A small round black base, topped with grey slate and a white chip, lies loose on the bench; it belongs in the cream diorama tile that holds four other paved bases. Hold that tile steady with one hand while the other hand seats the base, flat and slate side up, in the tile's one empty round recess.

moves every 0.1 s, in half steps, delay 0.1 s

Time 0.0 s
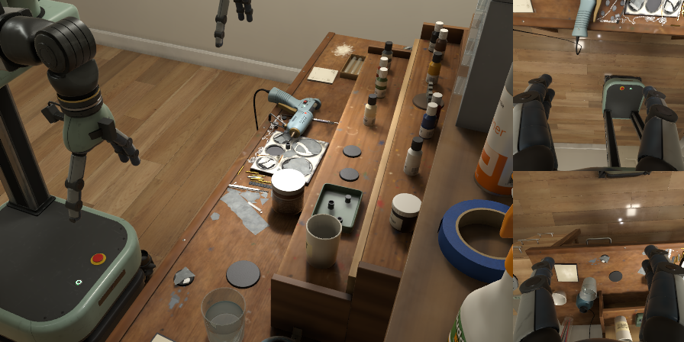C541 R437637404500600500538500592126t500425646i512574647m488574647e416580417 L484635542500600500462500408126t500575645i512426647m488426647e459578545

R500498500 L500498500
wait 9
R500504500 L500504500
R500516500e500518500 L500516500e500518500
R498534501e500536500 L498534501e500538500
R498552501e498554501 L498552501e498552501
R500562500e500562500 L500562500e498562501
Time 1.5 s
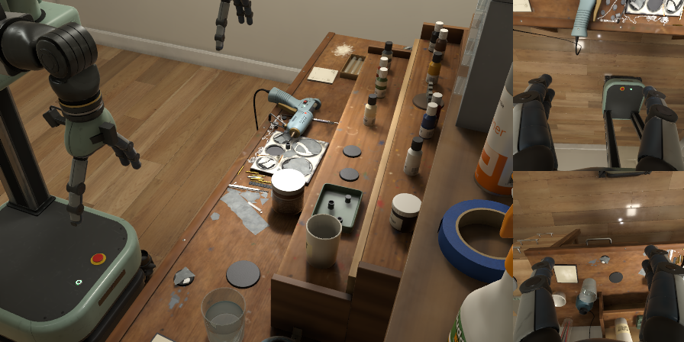C541 R437641404500600500538500592126t500425646i512574647m488574647e416585417 L484639542500600500461500408126t500575645i512426647m488426647e459584545

R500562500e500562500 L500562500e500562500
R500558500e500558500 L500556500e500558500
R500552500e500554500 L499552498e500554500
R500544500e500548500 L499544498e500548500
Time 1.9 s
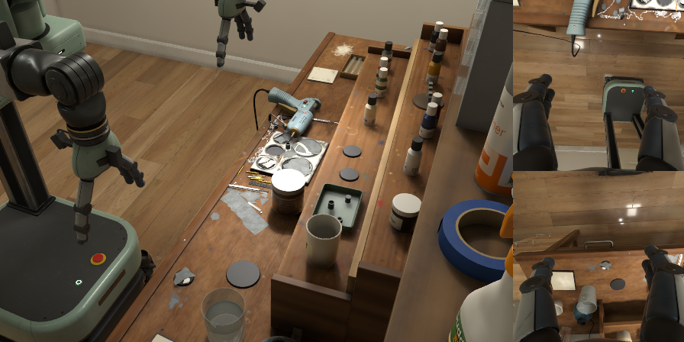C541 R437652404500600500538500592126t500425646i512574647m488574647e416596417 L484650542500600500462500408126t500575645i512426647m488426647e459594545

R500530500e500532500 L500530500e500534500
L500512500
hold
hold
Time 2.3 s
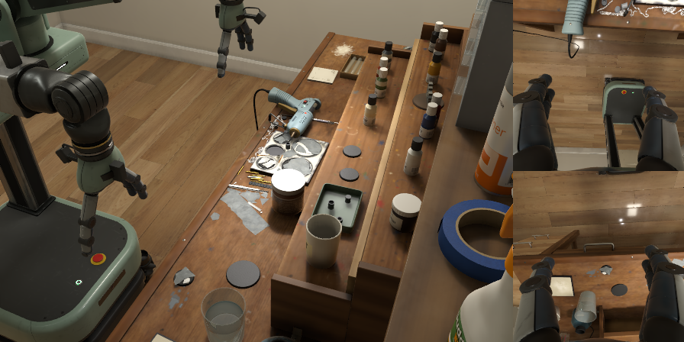C541 R437657404500600500538500592126t500425646i512574647m488574647e416600417 L484655542500600500461500408126t500575645i512426647m488426647e459598545

hold
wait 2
R502500499499510498500t500511500i500488500m500488500
R506502499496522497500t500512500
R512504498494542497500t500511499i500489499m500489499
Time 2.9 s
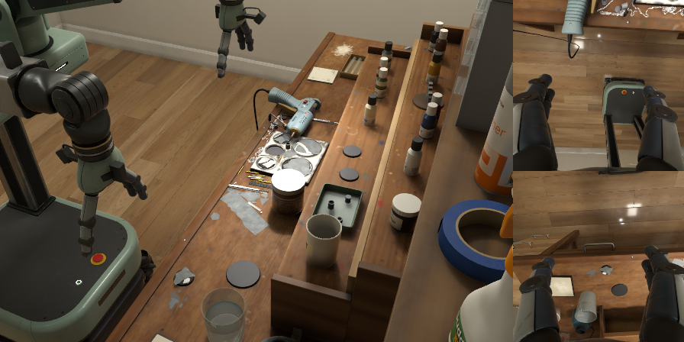C541 R438658404500600500541500591120t500431646i512567647m488567647e416600417 L484655542500600500462500408126t500575645i512426647m488426647e459598545

R517506498492558493500t500508499i500490499m500490499
R522508495491576491500t500506500i500489500m500489500
R527510495491586487500t500506500i500488500m500488500 L498498501
R529512496490590485500t500506500i500488499m500488499
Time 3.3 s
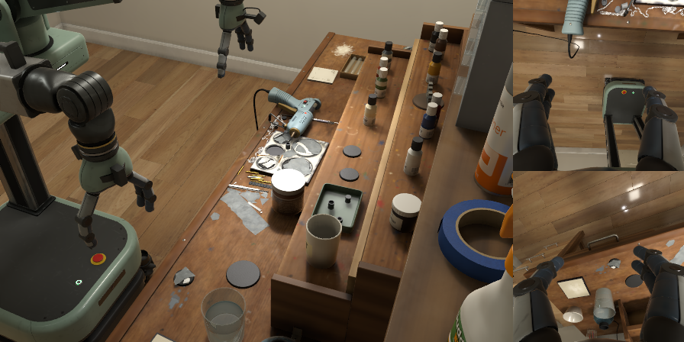C541 R441659403503600494572502570095t500441646i512554647m488554647e418602419 L484655542500600500461500408126t500575645i512426647m488426647e459598545

R528512497491592482500t500507500i500488495m500488495
R527512495493592481500t500508500i500488490m500488490
R527514495493592479500t500509500i500490489m500490489
R529514494494592476500t500509496i500496493m500496493
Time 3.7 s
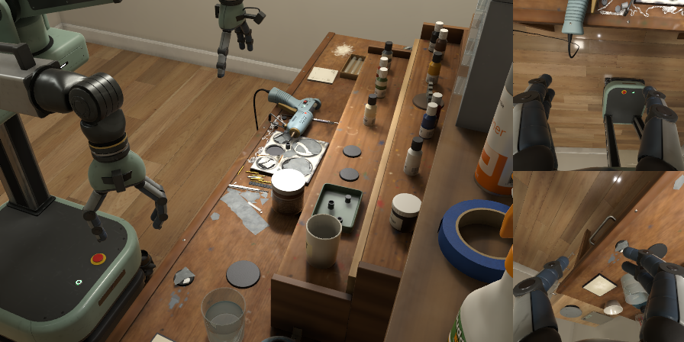C541 R446661402508599486598495521071t500450646i512538640m488538640e419605423 L483655542500600500461500408126t500575645i512426647m488426647e459598545

R528514497495592473500t500509493i500497494m500497494
R528514497497592472500t500509489
R528514497498590470500t500506492
R527516495499590469500t500504494
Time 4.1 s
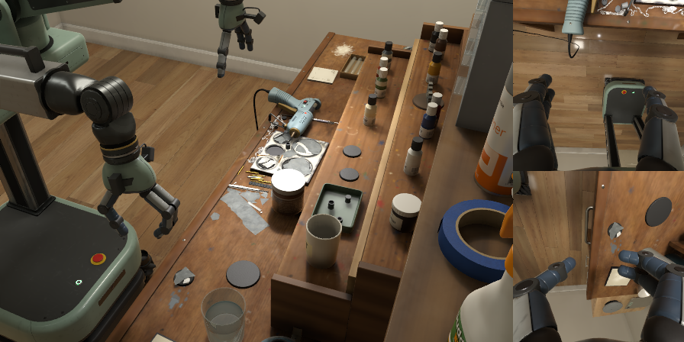C541 R451664402513597477592480466054t500462637i512533632m488533632e421608427 L483655542500600500462500408126t500575645i512426647m488426647e459598545

R527516495500590466500t500503496
R527516495501588463500t500502501i500498500m500498500
R527516495503588462500t500504502i500495499m500495499
R525518496504586460500t500501499i500500499m500500499
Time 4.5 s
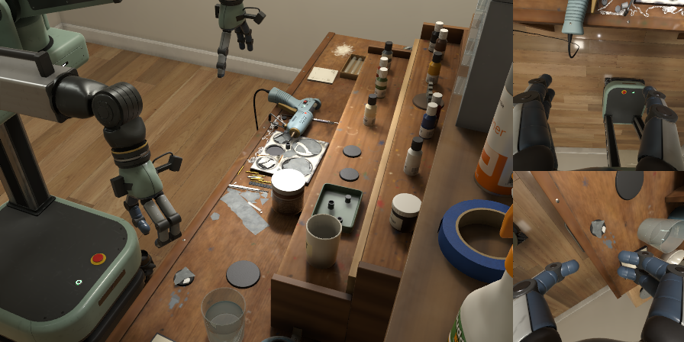C541 R456667400518593469555465425050t500465634i512533632m488533632e423612430 L483655542500600500462500408126t500575645i512426647m488426647e459598545

R525518496504586460500t500500497i500501500m500501500
R525518496505584457500
R525518496506584456500
R523520497507584453500t500500499
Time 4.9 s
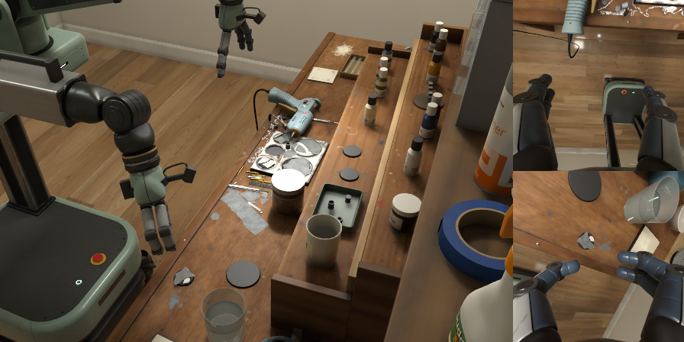C541 R461671399522589461501460408049t500466632i512532632m488532632e425617433 L483655542500600500461500408126t500575645i512426647m488426647e459598545

R523520497509582452500
R521520498509574452500
R519518497509566457500
R514514497507554465500
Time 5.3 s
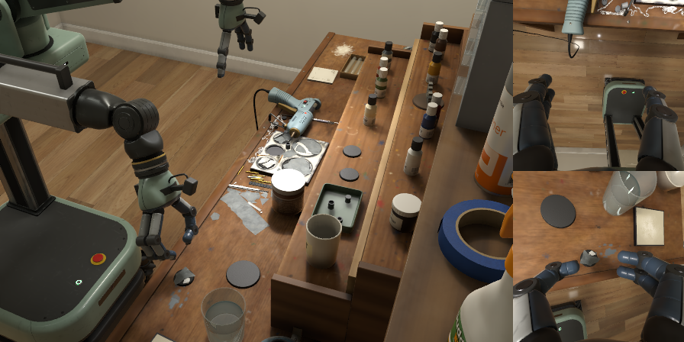C541 R465674399526585454448472419049t500466631i512532632m488532632e426623436 L483655542500600500462500408126t500575645i512426647m488426647e459598545

R512510498506542472500
R508508498503526480500
R504504498502516487500
hold
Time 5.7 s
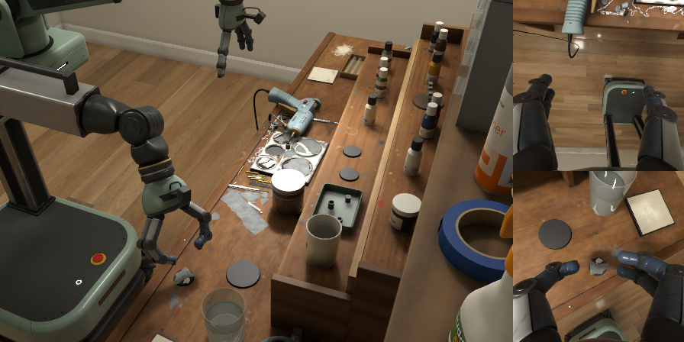C541 R467676398528582450427485434049t500466631i512532632m488532632e426625437 L483655542500600500462500408126t500575645i512426647m488426647e459598545

hold
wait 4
R500496500
hold
hold
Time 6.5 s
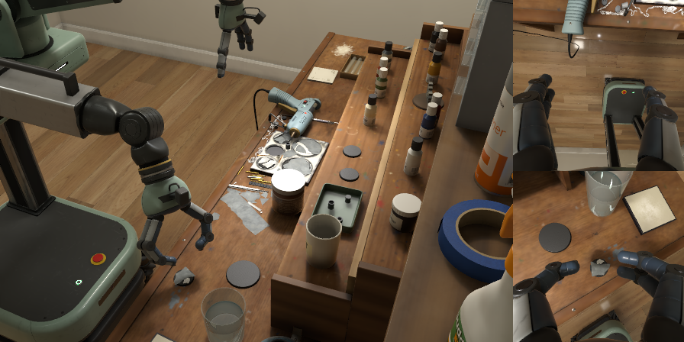C541 R467676398529582450425487435049t500466631i512532632m488532632e426625437 L483655542500600500462500408126t500575645i512426647m488426647e459598545

hold
R498506496
R497514495
R497524490
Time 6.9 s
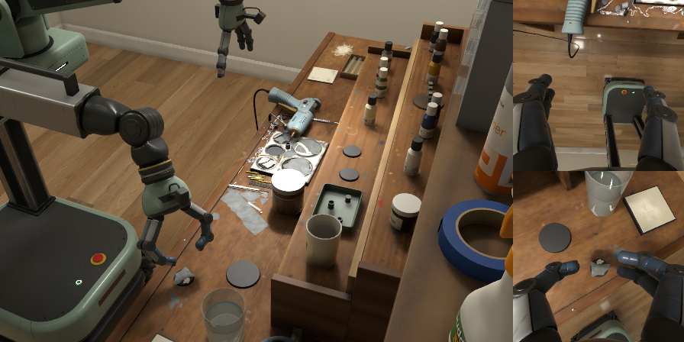C541 R467677398529582450425487435049t500466631i512532632m488532632e426626437 L483655542500600500461500408126t500575645i512426647m488426647e459598545

R498530488
R497534486
R496538488
R498538492500502500500
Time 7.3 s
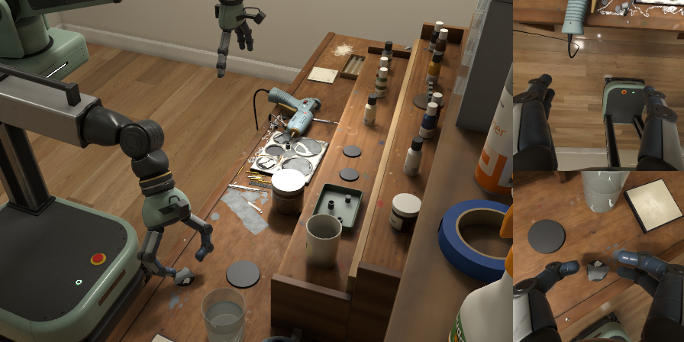C541 R467683396529582450425487435049t500466631i512532632m488532632e426631435 L483655542500600500462500408126t500575645i512426647m488426647e459598545

R497536495
R498530496
R499522498
R500516500
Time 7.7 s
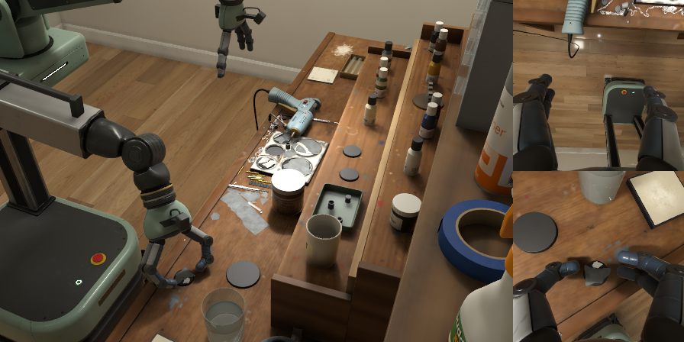C541 R467689395528582450425487436049t500466631i512532632m488532632e426636434 L483655542500600500462500408126t500575645i512426647m488426647e459598545

R500512500
hold
hold
Rt500499501
hold
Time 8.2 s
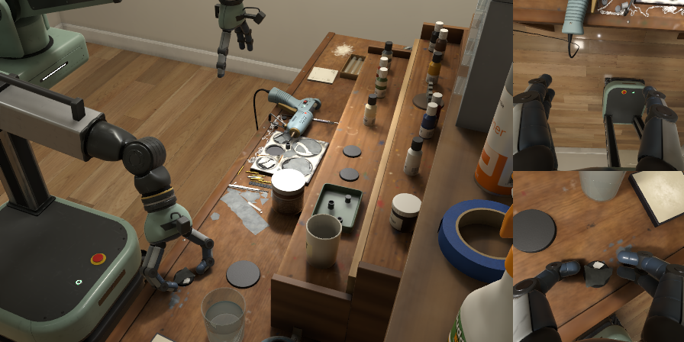C541 R467690395529582450424487436049t500467630i512532632m488533632e427637434 L483655542500600500461500408126t500575645i512426647m488426647e459598545

Rt500498502m500501500
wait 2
R498508501
Rt500505500i500495499m500494499
R500510500t500500501i500499500m500499500
Rt500502500i500498500m500498500
Rt500505498i500497498m500496498
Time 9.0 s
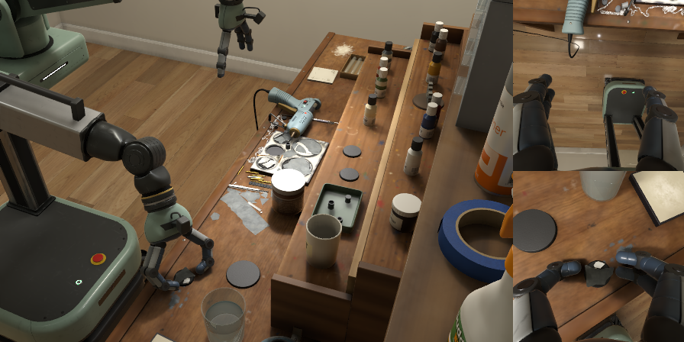C541 R467690395529582450424488436045t500468630i512530632m488531631e427637434 L483655542500600500462500408126t500575645i512426647m488426647e459598545

R496508497t500506498i500495498m500495498
R497506499t500508498i500494498m500493498
R498502501
R500498500i500497499m500495500
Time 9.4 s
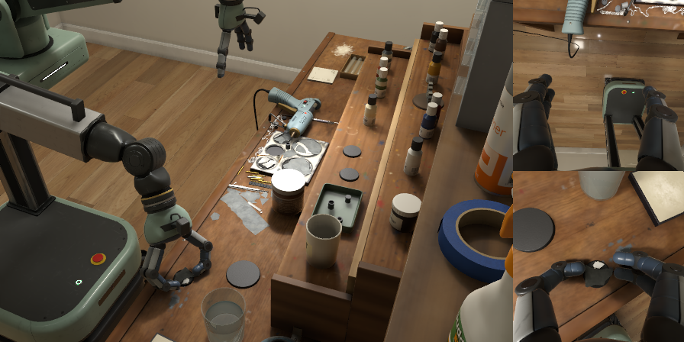C541 R467691395528582450425487436033t500475628i512525630m488527629e426637434 L483655542500600500461500408126t500575645i512426647m488426647e459598545

Rt500501500
R500496500t500500501i500500501m500498501
R500494500t500501500m500497500
R500494500i500499501
R500494500t500502500i500498500m500497500
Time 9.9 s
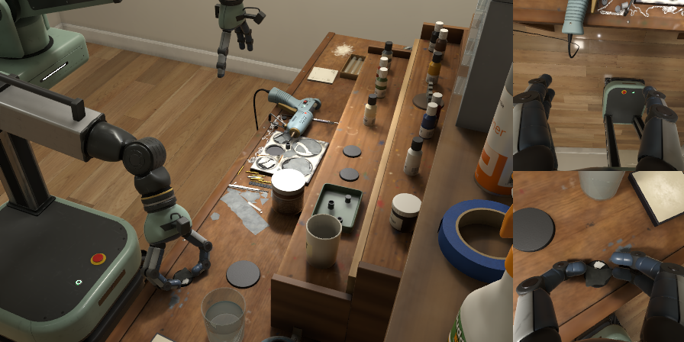C541 R467690395528582450425487436032t500475629i512524630m488525630e426637434 L483655542500600500462500408126t500575645i512426647m488426647e459598545

R500494500
R500494500
R500494500t500502499
R500494500m500497499
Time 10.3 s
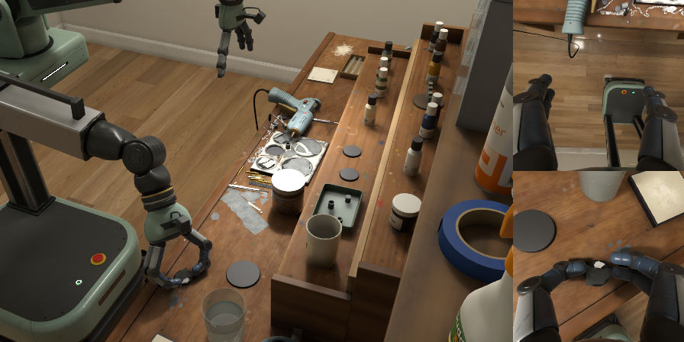C541 R467690395528582450425487436031t500476629i512523630m488525631e427636434 L483655542500600500462500408126t500575645i512426647m488426647e459598545

R500492500
R498488501
R498484501
R500478500
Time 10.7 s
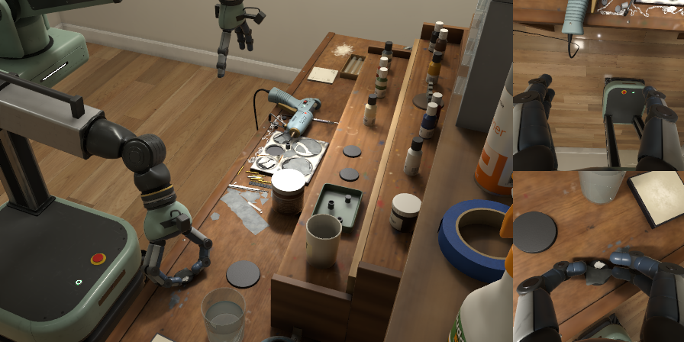C541 R467688395528582450425487436031t500476629i512522630m488525631e426635434 L483655542500600500461500408126t500575645i512426647m488426647e459598545

R500474500
R500470500
R500472500
R500476500
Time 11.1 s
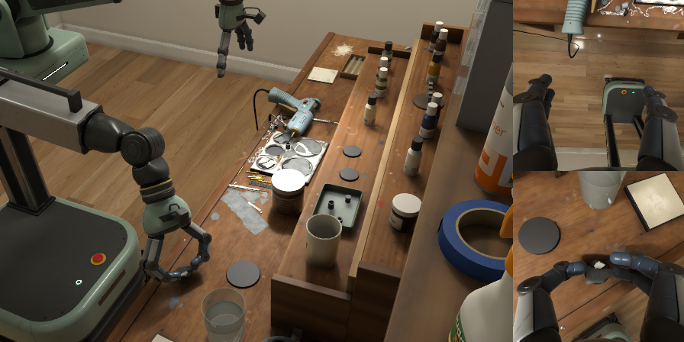C541 R467684395528582450425487436031t500476629i512522630m488525631e426631434 L483655542500600500462500408126t500575645i512426647m488426647e459598545

R500482500
R500486500
hold
hold
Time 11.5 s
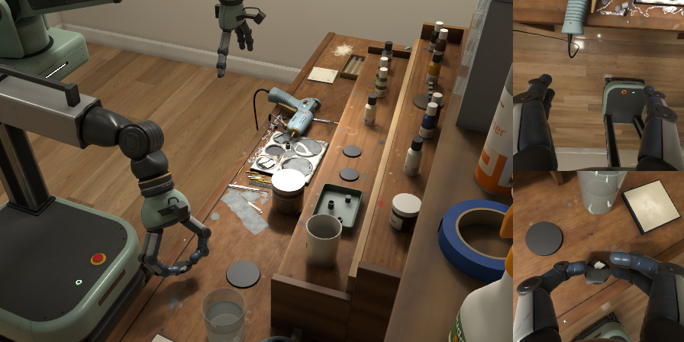C541 R467681395528582450425487436031t500476629i512522630m488525631e426629434 L483655542500600500462500408126t500575645i512426647m488426647e459598545

hold
R506496511500498500500 L509504495498502496500
R514492527501494502500 L520512490497504495500
R527488551501490502500 L536520483494508489500
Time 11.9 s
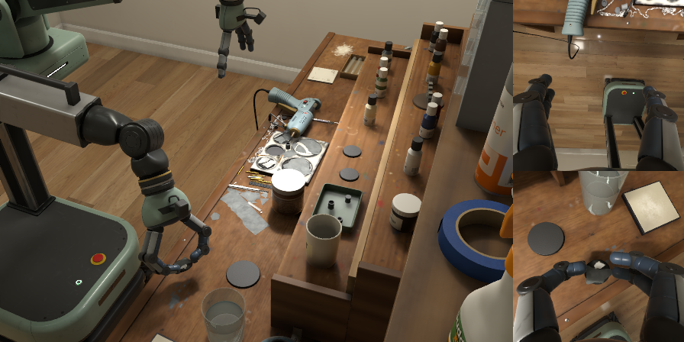C541 R468680397529582450426486435031t500476629i512522630m488525631e427628436 L485656541502600499461500408126t500575645i512426647m488426647e460599544

R535484572499486503500 L553522477493512486500
R544482592499484503500 L571522472490514480500
R550480605501480502500 L583520468488516477500
R552480613501480502500 L591516466487518475500
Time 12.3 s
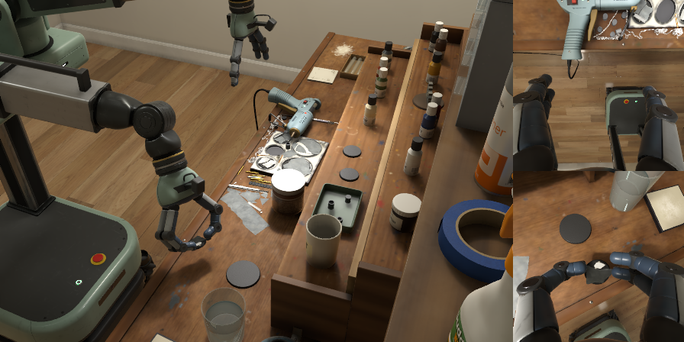C541 R475678412532582453432485428031t500476629i512522630m488525631e431626447 L497660537511599493453499412126t500575645i512426647m488426647e465603543

R551482615500478500500 L593512467489518474500
R548484619500478500500 L593510467489518474500
R548486619500478500500 L593510467491518473500
R547488620500478500500 L593512467490516472500
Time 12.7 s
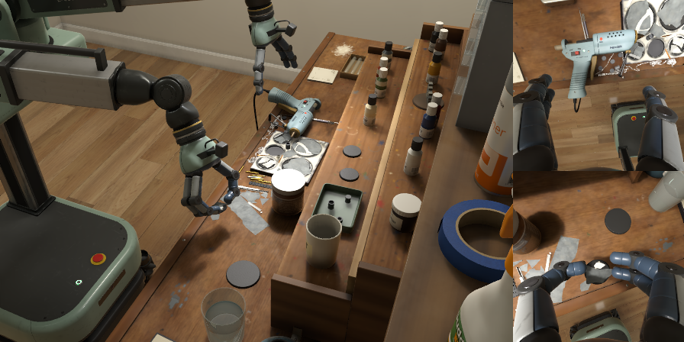C541 R484675433537582457442485420031t500476629i512522630m488525631e436624462 L514663531525596485444501417126t500575645i512426647m488426647e474606543

R544490619500478500500 L594514464490516472500
R542490620498478501500 L592520465492516472500
R542492620498478501500 L590524465492516472500
R541494623498478501500 L580530467493516474500
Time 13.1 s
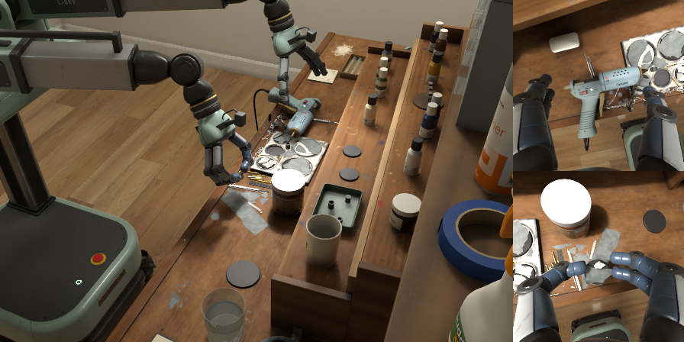C541 R492674454542582462453483413031t500476629i512522630m488525631e441623477 L531666524538590477437507423126t500575645i512426647m488426647e483612541

R539496622500480500500 L568534471493514474500
R535498624499480498500 L552534478495510478500
R532500623499478498500t500502500i500499500m500496499 L535530482496508484500
R529502616497480499500 L520520487497504490500
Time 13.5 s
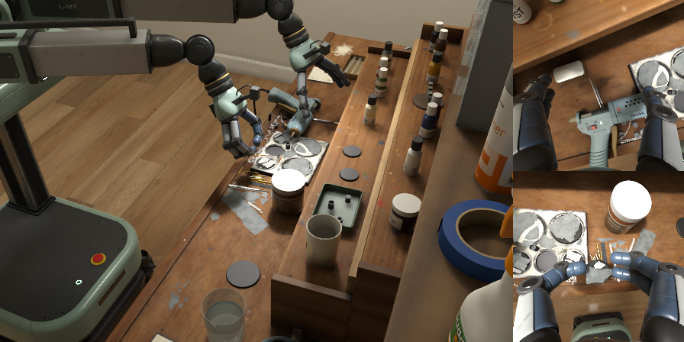C541 R499673476547582467465483408030t500476629i512522630m488525631e445623494 L541672520547583471433513427126t500575645i512426647m488426647e488621540

R525502604497482499500 L510512493499502494500
R519504585499486498500
R511504564499488498500 L501500497
R506502542
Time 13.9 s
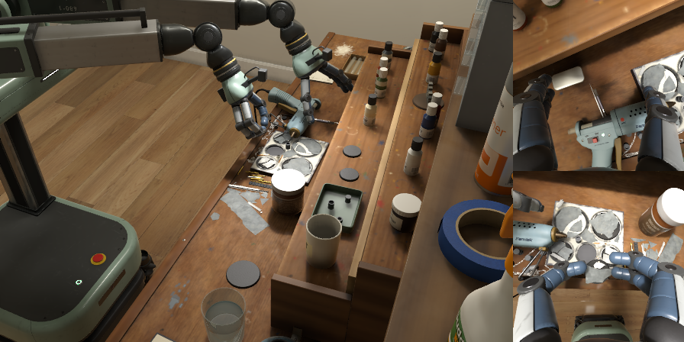C541 R502674492550581470473481405030t500476629i512522630m488525631e447624506 L543674519549582471432515428126t500575645i512426647m488426647e488623540

R504500525500494500500
L498498501
hold
hold
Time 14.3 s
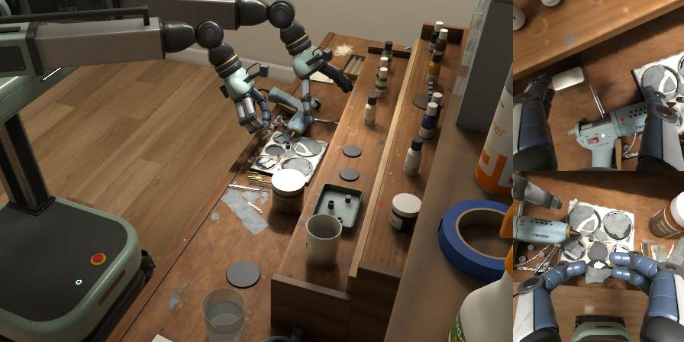C541 R503675496551581471476481405030t500476629i512522630m488525631e447624508 L543674519549582471432515428126t500575645i512426647m488426647e488623540

R497498499
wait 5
L499496498
hold
hold
hold
R504500495 L501504497
R511502492 L503512494
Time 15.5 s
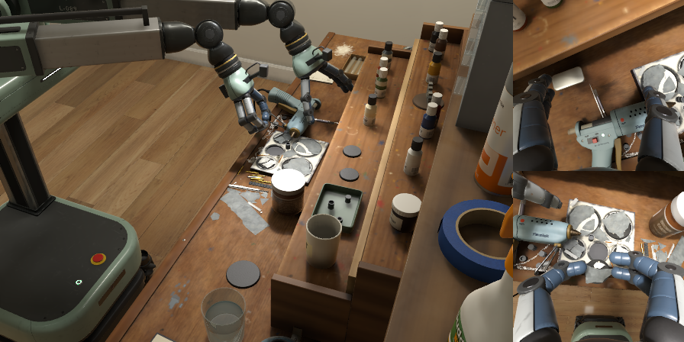C541 R503675496551581471476481405030t500476629i512522630m488525631e447624508 L543674519549582471432515428126t500575645i512426647m488426647e488623540

R519508485 L507522492
R527512482502500499500 L509530491500502500500
R532516479 L509536491
R532518479 L507536492
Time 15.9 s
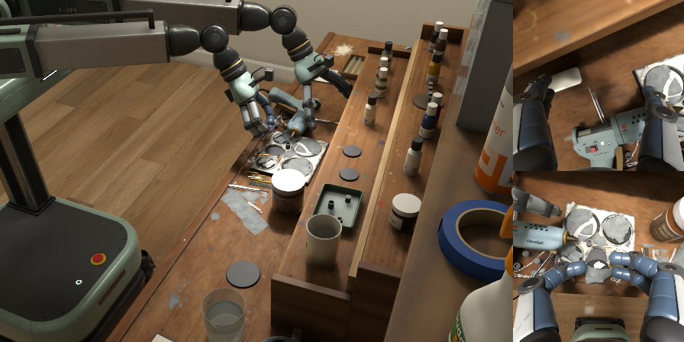C541 R507677493551581472476482405030t500476629i512522630m488525631e452626505 L544679518549582470432515428126t500575645i512426647m488426647e490627539

R527524482502498499500 L504528495
R521528484 L499520498
R512524489 L497512499
R506516495 L497508499
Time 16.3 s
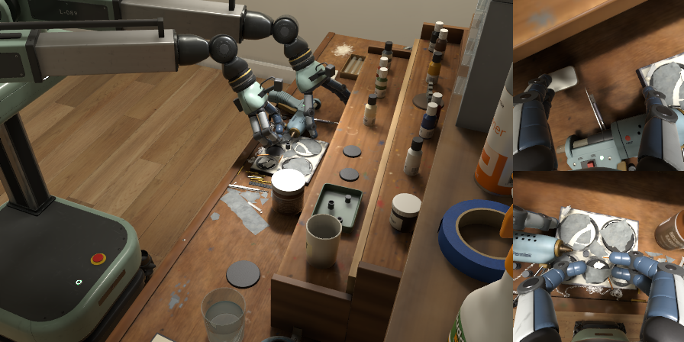C541 R512682490552581473476483404030t500476629i512522630m488525631e456630502 L545683517549582470432514428126t500575645i512426647m488426647e490631538

R501512497
R500510500
R500510500
R500508500
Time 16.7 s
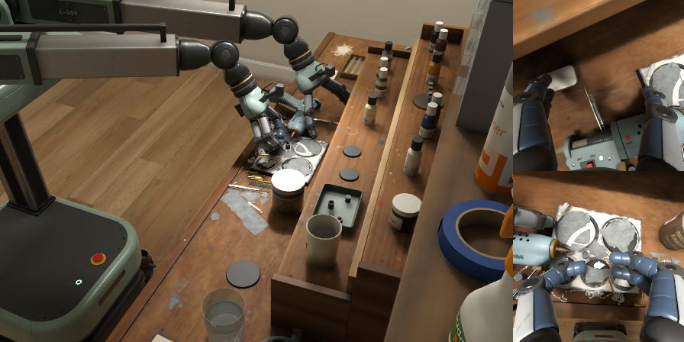C541 R512684490552581473476483404030t500476629i512522630m488525631e456632502 L545683517548582469432513428126t500575646i512426647m488426647e491631539

R500508500
R500508500 L499506498
R500508500
R499508498
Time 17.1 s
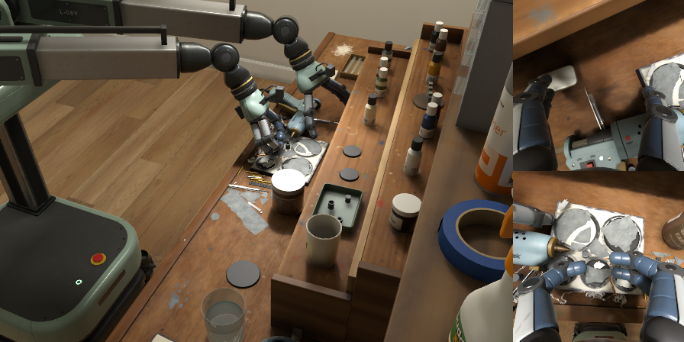C541 R512686490552581473476483404030t500476629i512522630m488525631e456634502 L545683517548582469432513428126t500575645i512426647m488426647e491631539

R499508498
R499508498
R500508500
R500506500
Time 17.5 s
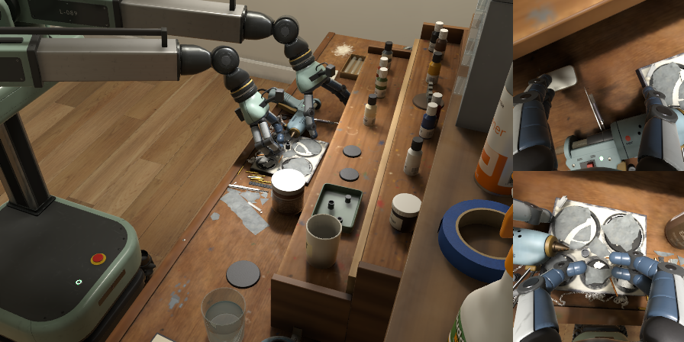C541 R512687490552581473476483404030t500476629i512522630m488525631e456635502 L545683517548582469432513428126t500575645i512426647m488426647e491631539

hold
hold
hold
Rt500501500m500498500
Rt500501500m500499500
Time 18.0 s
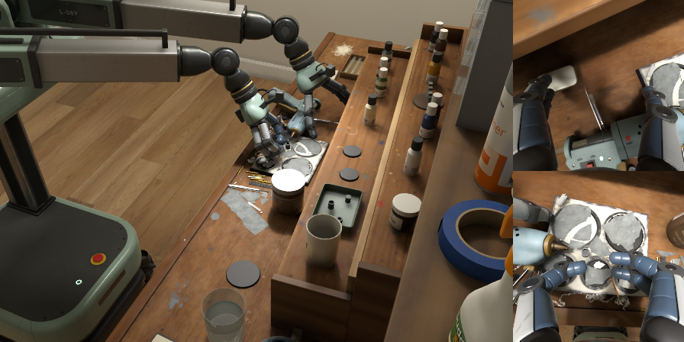C541 R512688490552581473476483404030t500476629i512522630m488525631e456635502 L545683517548582469432513428126t500575645i512426647m488426647e491631539

Rt500498500i500502500m500502500
Rt500495500i500505500m500505500
Rt500494500i500505500m500505500
Ri500505500m500503500
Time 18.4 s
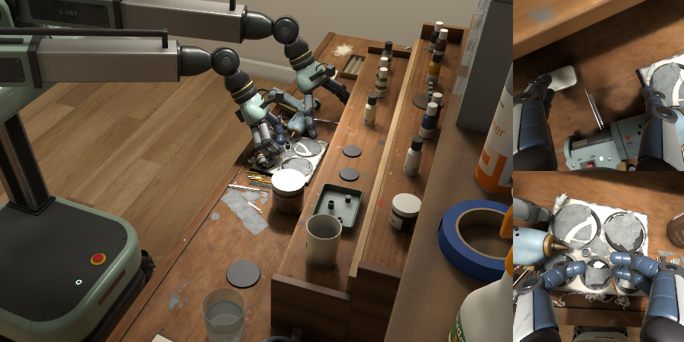C541 R512688490552581473476483404035t500473630i512524630m488527631e456635502 L545683517548582469432513428126t500575645i512426647m488426647e491631539

hold
Ri500502500
hold
hold
R500496500 Lt500501500
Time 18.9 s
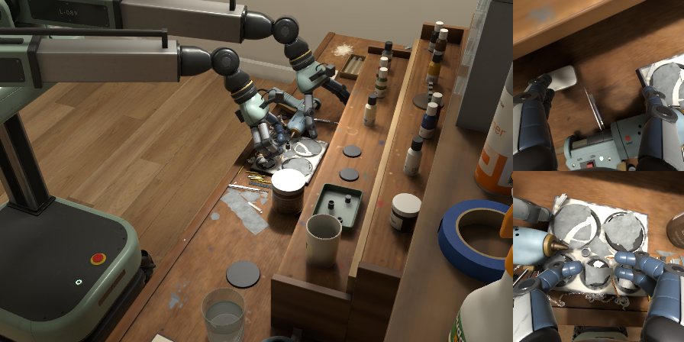C541 R512688490552581473476483404041t500470629i512528630m488529631e456635502 L545683517548582469432513428126t500575645i512426647m488426647e491631539

R499488498
R497478499t500495502i500505502m500504501
R494466501
R489458506
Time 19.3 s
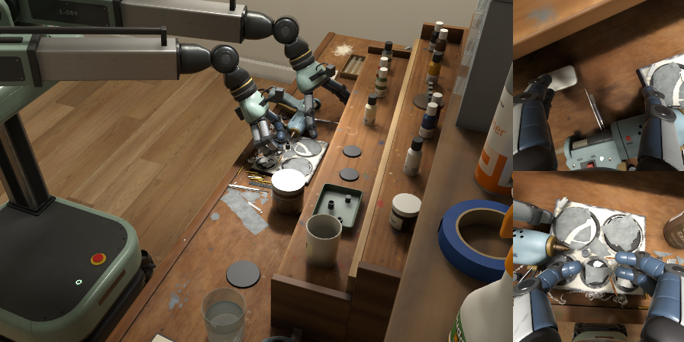C541 R511685490552581473476483404047t500467631i512531632m488531632e455633502 L545683517548582469432513428126t500575646i512426647m488426647e491631539

R486454507t500499500
R484456508
R485466506
R489476506 Lt500500499
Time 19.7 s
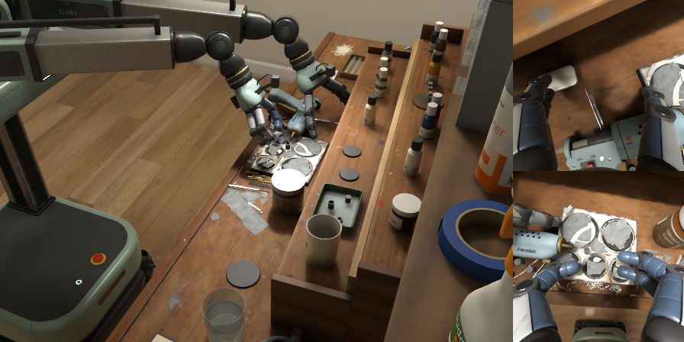C541 R509677492552581473477483404050t500466631i512533632m488533632e453627504 L545683517548582469432513428126t500575646i512426647m488426647e491631539

R495484503
R496490500
hold
R499498498
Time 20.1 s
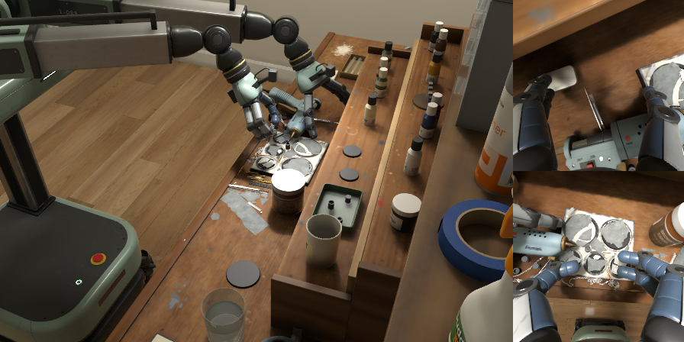C541 R508675492552581473476483404050t500466631i512533632m488533632e452625504 L545683517548582469432513428126t500575645i512426647m488426647e491631539

hold
Lt500500501
hold
hold
hold
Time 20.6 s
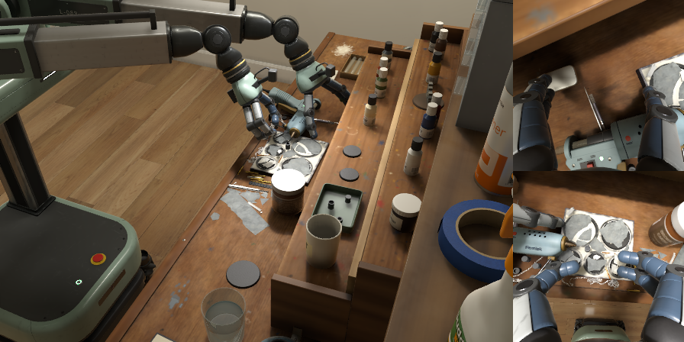C541 R508675492552581473476483404050t500466631i512533632m488533632e452625504 L545683517548582469432513428126t500575646i512426647m488426647e491631539

R496490502 L497496499
R493478504 L496482500
R486458507 L492460502
R480440510 L488440506
R472424512 L479426511
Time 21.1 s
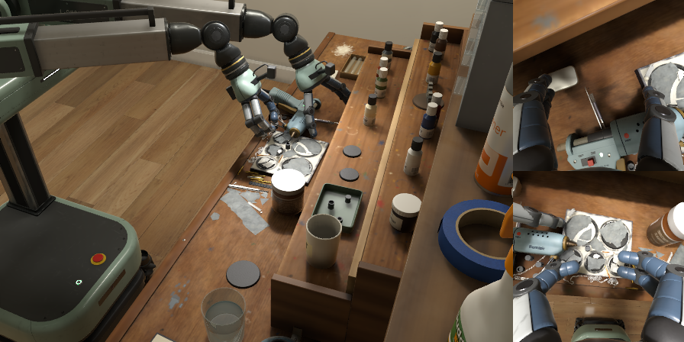C541 R507671493552581473476483404050t500466631i512533632m488533632e450620505 L544680517549582470432514428126t500575646i512426647m488426647e489627539

R471418513 L473418517
R472418515 L467414519
R475424513 L464414521
R479438511 L465422520
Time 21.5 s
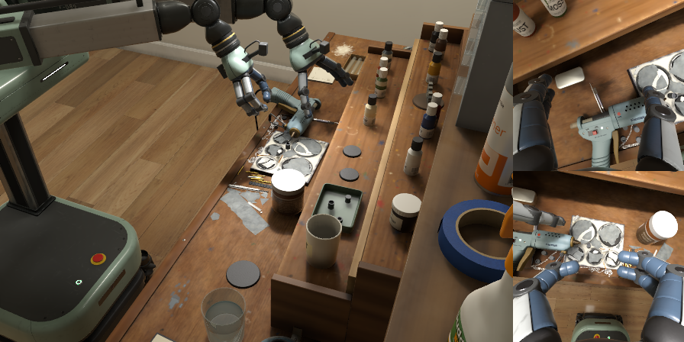C541 R502657495552581473477483404050t500466631i512533632m488533632e445608507 L539666520549582470432515428126t500575646i512426647m488426647e484614542

R483452507 L467430519
R489468506 L473444517
R495480503 L480456513
R496490502 L486472507
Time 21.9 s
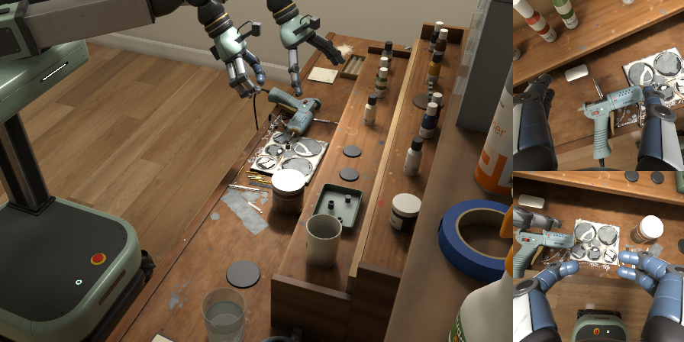C541 R499649497552581473476483404050t500466631i512533632m488533632e443603508 L534654524549582470432515428126t500575646i512426647m488426647e479606544

L491482505
hold
R499498498
hold
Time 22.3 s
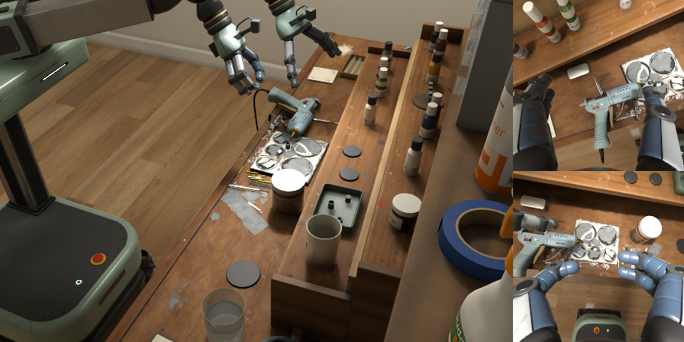C541 R499649497552581473476483404050t500466631i512533632m488533632e443602508 L533651525549582470432515428126t500575646i512426647m488426647e478604545

hold
L499498498
hold
hold
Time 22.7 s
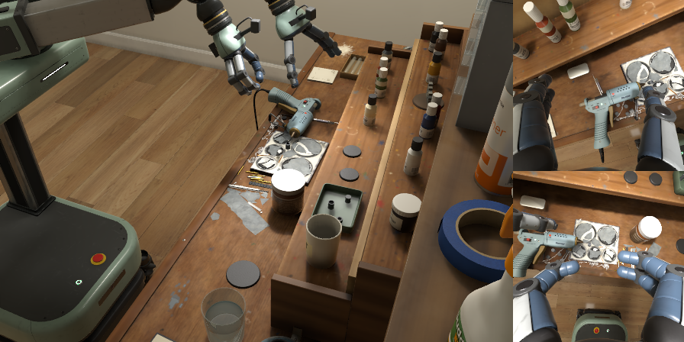C541 R499649497552581473476483404050t500466631i512533632m488533632e443602508 L533651525549582470432515429126t500575646i512426647m488426647e478604545

hold
hold
hold
